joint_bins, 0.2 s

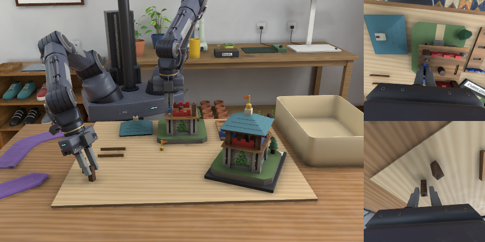R joints 16 59 9 49 -12 58 -55, 688 -299 50, 24 24 -94, -70 72 0, 26. L joints -18 40 12 90 -30 61 23, 478 32 125, 3 -1 -100, 35 93 0, 5. Torso joints 489. Base. Camera 1653 -374 588, -86 33 -38, 37 93 -2

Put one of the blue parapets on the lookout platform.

128 127 128 129 128 127 128 60 128 127 128 128 129 129 128 0 128 128 128 128
